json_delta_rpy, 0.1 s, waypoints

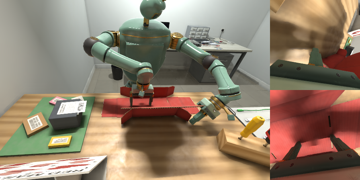R 543 -60 15, 0 0 -100, 0 -100 0, 100. L 697 179 29, 14 -66 -74, 0 -75 66, 0. Base. Camera 1064 -168 498, -80 11 -59, 9 99 5

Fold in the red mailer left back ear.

{"right": {"position": {"x": -0.5, "y": -0.1, "z": -8.5}, "rotation": {"roll": 0.2, "pitch": -0.2, "yaw": -0.2}}, "left": {"position": {"x": -27.3, "y": -3.2, "z": -2.2}, "rotation": {"roll": -0.1, "pitch": 0.1, "yaw": 0.0}}, "base": {"forward": 0.3, "left": -0.2, "turn_left": 0.0}}
